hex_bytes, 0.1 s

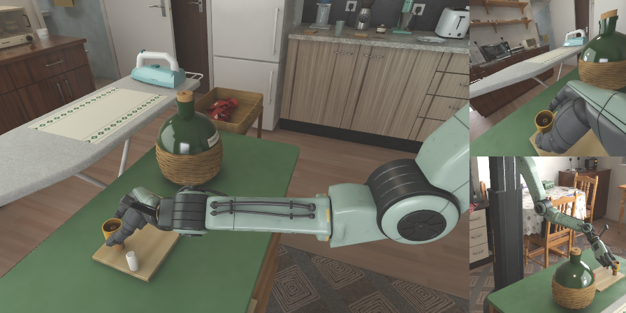R -271 505 445, -72 68 -13, -17 1 99, 30, tips 19 22 149, 20 89 150, 8 53 90, -14 48 79. Camera 588, 1 56 83, 100 -1 0

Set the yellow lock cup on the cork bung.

800800800800800800C9D7FF80F8008017F4800800800800800800800
